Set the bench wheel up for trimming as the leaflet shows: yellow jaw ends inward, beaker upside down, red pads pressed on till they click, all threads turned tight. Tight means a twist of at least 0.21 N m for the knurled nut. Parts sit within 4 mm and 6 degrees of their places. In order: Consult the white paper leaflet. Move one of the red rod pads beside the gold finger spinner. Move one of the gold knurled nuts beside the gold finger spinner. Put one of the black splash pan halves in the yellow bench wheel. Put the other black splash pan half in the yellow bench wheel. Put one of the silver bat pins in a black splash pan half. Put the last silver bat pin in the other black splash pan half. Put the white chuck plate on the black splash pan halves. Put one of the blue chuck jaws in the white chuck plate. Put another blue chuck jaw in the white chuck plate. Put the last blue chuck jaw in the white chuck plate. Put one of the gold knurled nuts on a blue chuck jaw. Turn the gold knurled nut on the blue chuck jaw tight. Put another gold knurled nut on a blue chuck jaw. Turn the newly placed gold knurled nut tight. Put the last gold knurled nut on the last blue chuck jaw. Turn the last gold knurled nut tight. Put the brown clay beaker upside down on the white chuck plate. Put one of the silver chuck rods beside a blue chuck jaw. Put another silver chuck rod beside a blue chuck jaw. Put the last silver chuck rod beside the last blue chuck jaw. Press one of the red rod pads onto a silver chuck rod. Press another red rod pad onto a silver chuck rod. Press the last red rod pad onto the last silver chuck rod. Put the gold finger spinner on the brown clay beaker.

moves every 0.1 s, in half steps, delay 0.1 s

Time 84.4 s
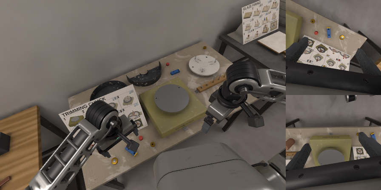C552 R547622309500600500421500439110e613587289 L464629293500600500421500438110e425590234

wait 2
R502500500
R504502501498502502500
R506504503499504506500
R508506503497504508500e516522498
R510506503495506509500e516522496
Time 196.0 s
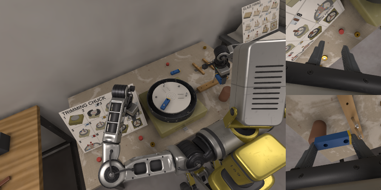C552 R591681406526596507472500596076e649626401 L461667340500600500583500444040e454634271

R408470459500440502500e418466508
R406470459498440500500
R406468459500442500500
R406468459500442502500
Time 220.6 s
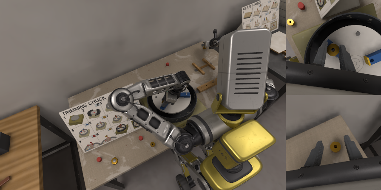C552 R609710532486564575598499519048e634658423 L504675364463593505515500599027e463608327

L500508500
hold
hold
L500502500500500500510
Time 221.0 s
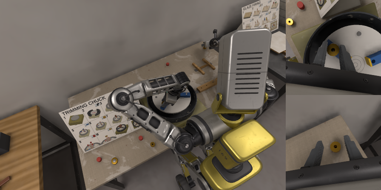C552 R609710532486564575598499519048e634658423 L504676364463593505514500599027e463609328

hold
hold
hold
L500500500500500496500
L502502500497500478500
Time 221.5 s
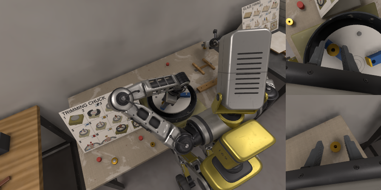C552 R609710532486564575598499519048e634659423 L504676364464593505514500599037e462609327

L506502499495500460500
L506502499494500450500
L506502499492500453500
L502502500494500470500
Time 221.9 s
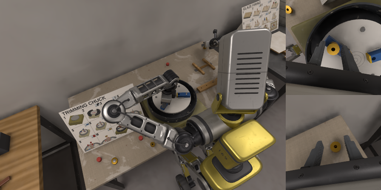C552 R609710532486564575598499519048e634659423 L506677363495600501514500599037e452620318

L500500500499500488500
hold
hold
L500500500500500502463
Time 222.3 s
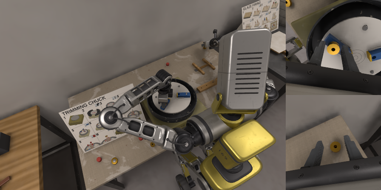C552 R609710532486564575598499519048e634659423 L506677363500600500514500599037e451622316

hold
hold
hold
L500500500500508500500
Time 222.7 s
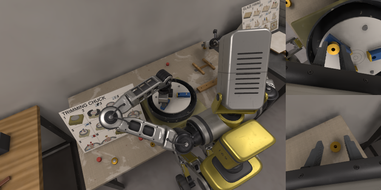C552 R609710532486564575598499519048e634659423 L506677364500600500514500599027e451621316

L500502500500544500500
L500502500500584500500e497510504
L500502500500604500500
L500502500500608500500
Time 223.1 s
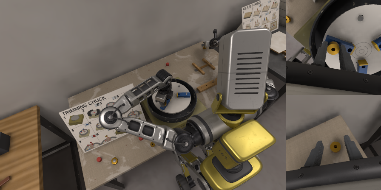C552 R609710532486564575598499519048e634658423 L506677364500600500561500579027e450623317

L500502500500608500500
L500502500500608500500e495516507
L500502498500608500500
L500502498500608500500
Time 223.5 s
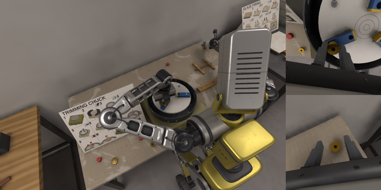C552 R609710532486564575598499519048e634658423 L506677364500600500599500512027e449627319

L500502498500608500500
L500502498500608500500e497514504
L500502500500608500500
L500502500500608500500
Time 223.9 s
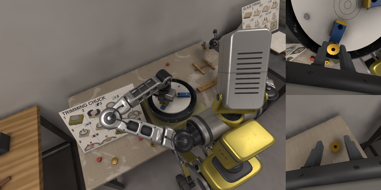C552 R609710532486564575598499519048e634659423 L506677364500600500578500438027e449631320

L500502500500608500500
L498502500500608500500e499514506
L498502500500608500500
L498502500500608500500
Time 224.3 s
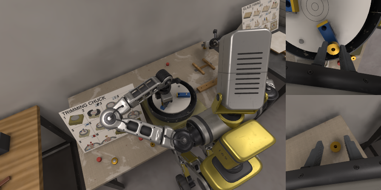C552 R609710532486564575598499519048e634659423 L506677363500600500510500401027e448634322

L500502500500608500500
L500502500500608500500e499512506
L500502502500608500500
L500502502500608500500
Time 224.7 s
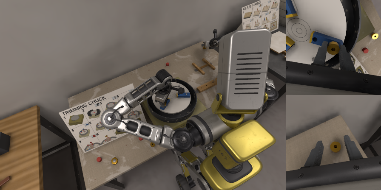C552 R609710532486564575598499519048e634659423 L506677363500600499436500423027e448638324

L500502502502608500500
L500502502502608500500e499516506
L500502502500608500500
L502502502500610500500e500500502
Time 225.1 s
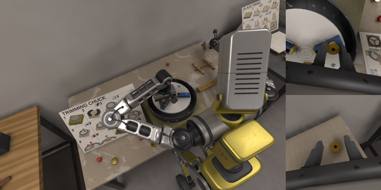C552 R609710532486564575598499519048e634658423 L506677363500600500400500491027e448641326

L502502504500610500500e500492498
L502502502500600500510
L502502502500564500500
hold
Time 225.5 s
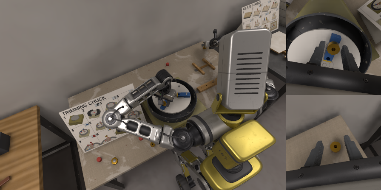C552 R609710533486564575598499519048e634659423 L506677364500600500417500555037e448641326

hold
L498498500500492500500
L500500500500454500500
L500500500500412500500
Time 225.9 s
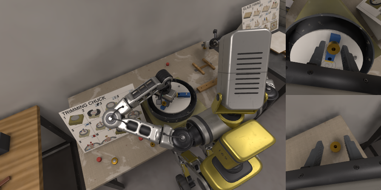C552 R609710532486564575598499519048e634659423 L506677364500600500411500545037e448641326

L500500500500392500500e501480490
L500500500500390500500
L500500500500388500500
L500500500502388500500
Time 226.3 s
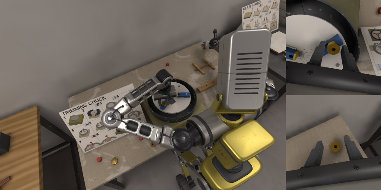C552 R609710532486564575598499519048e634659423 L506677364500600499406500467037e448638324

L500500500502388500500e500480488
L500500500500388500500
L500498500500388498500
L500500500500390498500e503484490
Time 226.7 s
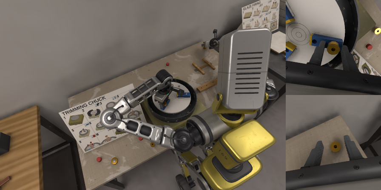C552 R609710533486564575598500519048e634658423 L506677364500600500460500408037e448634322

L500500500500390500500
L500500500500388500500
L500500500500388500500e503484492
L500500500500388500500
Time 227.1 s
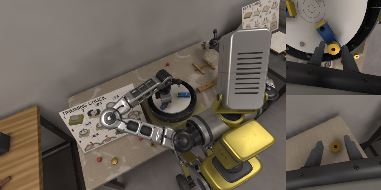C552 R609710532486564575598499519048e634659423 L506677363501600500540500408037e449631320

L500498500500388500500
L500500500500388500500e505480491
L500500500500388500500
L500500500500390500500
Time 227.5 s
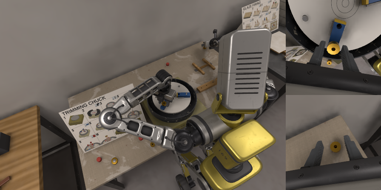C552 R609710532486564575598499519048e634658423 L506677364500600500594500467037e449627318

L500500500500390500500e507480493
L500500500500388500500
L500500500500388500500
L500500500500388500500e509480493
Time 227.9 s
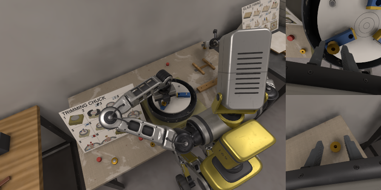C552 R609710532486564575598499519048e634658423 L506677364500600500589500546037e450623317

L500500500500388500500
L500500500500388500500
L500500500500390500500e509478493
L500500500500396500500
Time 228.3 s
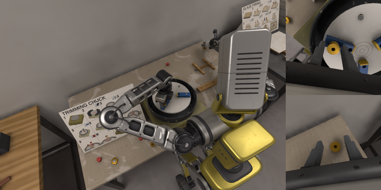C552 R609710532486564575598499519048e634658423 L506677364500600500527500596037e452619315

L500500500500434500500
L500500500
L500500500500496500500
hold
